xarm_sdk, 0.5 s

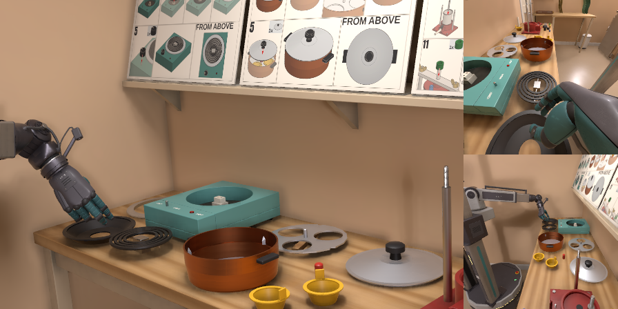R 413 -513 68, 25 -51 -82, -97 -11 -23, 25, tips 15 27 122, 24 68 123, 6 67 123, -9 31 78, -18 32 71. Base. Camera -1129 -259 520, 91 -34 -22, -36 -93 -8
arm.set_servo_cartesian([412.9, -513.4, 68.5, -164.3, -31.5, -91.8])
arm.set_gripper_position(230)
arm.move_thumb(15.3, 27.3, 122.3)
arm.move_index(23.8, 67.6, 122.9)
arm.move_middle(6.0, 67.3, 122.6)
arm.move_ring(-8.6, 31.1, 78.3)
arm.move_little(-18.1, 31.9, 70.6)
base.move(0.0, 0.0, 0.0)

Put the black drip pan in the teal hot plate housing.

arm.set_servo_cartesian([393.2, -501.1, 58.9, -164.8, -31.1, -103.7])
arm.set_gripper_position(229)
arm.move_thumb(15.4, 27.3, 122.3)
arm.move_index(23.8, 67.2, 123.0)
arm.move_middle(6.0, 66.4, 122.6)
arm.move_ring(-8.7, 31.3, 77.5)
arm.move_little(-17.5, 32.2, 70.4)
base.move(0.1, 0.0, 0.0)
